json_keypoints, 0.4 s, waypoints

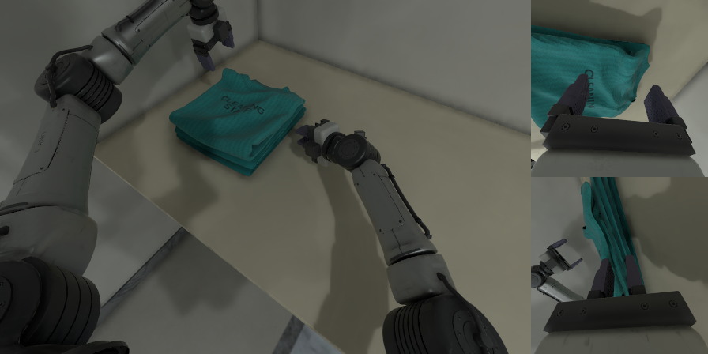R 589 333 65, 12 91 -41, -5 -40 -91, 21. L 552 651 171, 22 7 -97, 93 29 23, 87. Base. Head 49 54. Camera 208 55 519, 38 44 -81, 75 -66 0
{"right": {"points": [575.1, 224.2, 113.2, 590.3, 341.3, 83.4, 588.1, 324.7, 45.6]}, "left": {"points": [525.3, 642.2, 287.7, 602.0, 666.5, 183.7, 502.3, 635.2, 158.5]}, "base": [0.0, 0.0, 0.000], "head": [0.852, 0.950]}

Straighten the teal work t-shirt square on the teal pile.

{"right": {"points": [575.2, 224.2, 113.2, 590.4, 341.3, 83.5, 588.2, 324.6, 45.7]}, "left": {"points": [524.8, 642.5, 288.1, 602.8, 667.2, 184.6, 501.0, 635.2, 158.5]}}
